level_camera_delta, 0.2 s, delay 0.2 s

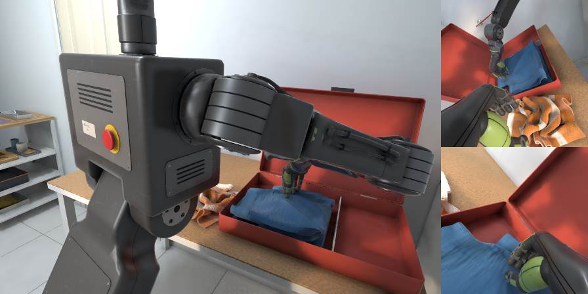R 251 441 810, -1 100 0, 11 0 99, 8, tips 15 35 125, 21 57 125, 4 58 125, -12 59 121, -27 61 109. L -69 308 811, 1 100 1, -99 1 15, 50, tips 15 -15 124, 21 -79 125, 4 -80 126, -13 -80 121, -28 -82 109. Base. Camera 501, 1 33 95, 100 -4 0

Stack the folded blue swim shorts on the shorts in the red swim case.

R503497530500500500501t501501499i500502501m500501501l500500500 L500500500500500500501t500499500i500500500m500500500r500500500l500500500 B500500500
